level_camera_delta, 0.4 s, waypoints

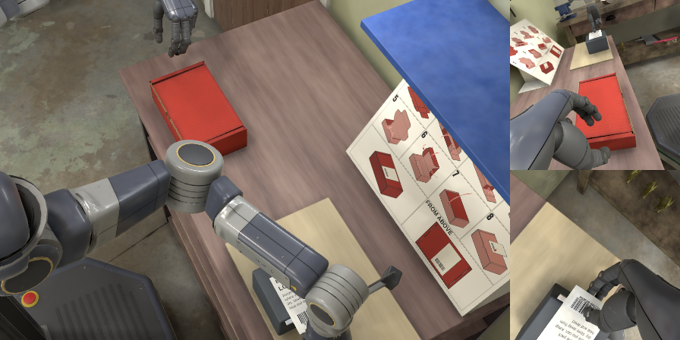R 107 1028 352, -28 77 57, 34 64 -69, 10, tips 15 35 125, 24 60 125, 6 59 126, -10 40 66, -21 39 60. L -192 977 954, -21 94 -28, -66 7 75, 40, tips 15 -20 124, 23 -75 126, 6 -75 126, -10 -40 66, -21 -39 60. Base. Camera 1878, 0 84 54, 100 0 0

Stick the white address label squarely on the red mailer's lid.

R500500500500500500490t499504499i500494500m500492500r500500500l500500500 L500500500500500500501t500500500i500500500m500500500r500500499l501500500 B500500500
